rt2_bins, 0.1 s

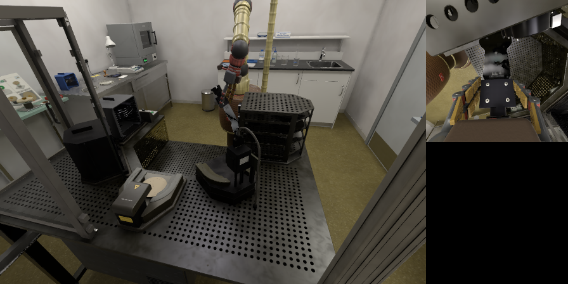R 592 178 473, 5 -26 -96, 100 4 4, 78. Base. Camera 1482 682 882, -69 -46 -55, -54 84 -4

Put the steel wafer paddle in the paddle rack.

0 129 126 124 135 129 132 149 128 128 128
